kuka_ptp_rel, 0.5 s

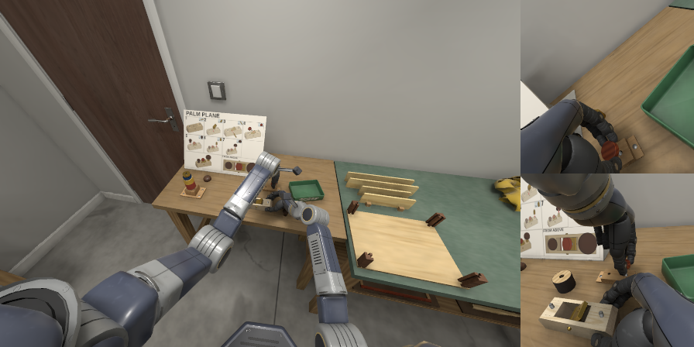R joints -31 19 24 81 28 -51 17, 565 21 21, 6 72 -69, 100 -8 1, 32, tips 16 25 124, 24 72 125, 6 72 125, -10 43 56, -22 41 51. L joints -15 51 -13 51 -3 -66 21, 671 3 47, 0 -1 -100, -100 9 0, 18, tips 15 -29 124, 24 -61 125, 7 -63 125, -10 -40 61, -21 -40 55. Torso joints 620. Base. Head 6 43. Camera 116 9 626, 72 8 -68, 11 -99 0

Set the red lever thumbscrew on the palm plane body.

R: GRIP(16.8)
L: PTP_REL {A1 4.70, A2 -10.23, A3 9.25, A4 19.64, A5 8.16, A6 -9.86, A7 7.42}
L: GRIP(3.7)
L: SET_ring({ring_x 0.1, ring_y -0.9, ring_z -1.5})
L: SET_little({little_x -0.5, little_y -1.8, little_z -3.3})
